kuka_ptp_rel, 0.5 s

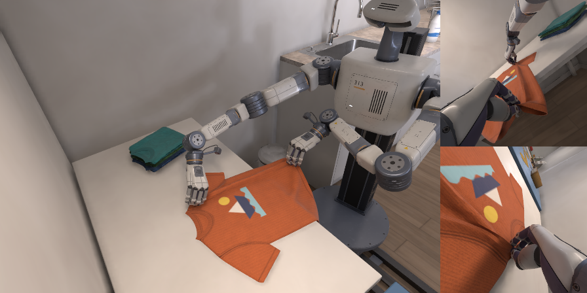R joints 73 27 -59 29 100 -59 -90, 783 -306 798, 38 -8 -92, 34 94 5, 0, tips 15 54 117, 24 59 125, 4 52 122, -13 54 122, -27 56 110. L joints 69 -2 -100 118 9 -103 96, 391 -150 822, 35 -11 -93, -89 27 -37, 0, tips 16 -42 125, 22 -54 127, 6 -52 126, -12 -47 122, -28 -49 109. Torso joints 584. Base. Camera 1179 300 1567, -54 -60 -59, -70 71 -8

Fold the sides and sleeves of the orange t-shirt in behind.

R: PTP_REL {A1 -0.22, A2 0.18, A3 0.08, A4 0.44, A5 0.02, A6 0.25, A7 0.13}
R: SET_thumb({thumb_x -0.5, thumb_y 1.3, thumb_z 0.8})
R: SET_index({index_x -0.3, index_y 0.1, index_z 0.9})
R: SET_middle({middle_x 0.6, middle_y -1.4, middle_z -0.5})
R: SET_ring({ring_x 0.0, ring_y -2.5, ring_z 0.0})
R: SET_little({little_x 0.0, little_y -2.0, little_z 0.0})
L: PTP_REL {A1 0.00, A2 0.06, A3 0.00, A4 0.03, A5 -0.01, A6 0.03, A7 0.01}
